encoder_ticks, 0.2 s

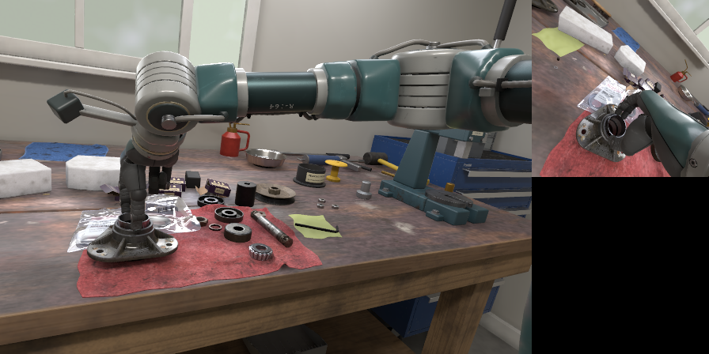R joints 87 10 -98 86 -131 75 -95, 606 107 925, 3 0 -100, 100 -1 3, 40, tips 15 18 124, 24 73 125, 6 72 125, -10 41 60, -21 40 54. Torso joints 686. Camera 88 181 1147, 84 -47 -26, -45 -88 15
3043,2167,930,3030,554,2902,970,40,15,18,124,24,73,125,6,72,125,-10,41,60,-21,40,54,686

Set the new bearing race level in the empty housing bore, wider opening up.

3042,2167,929,3029,555,2901,970,38,15,18,124,24,73,125,6,72,125,-10,41,59,-21,40,54,685
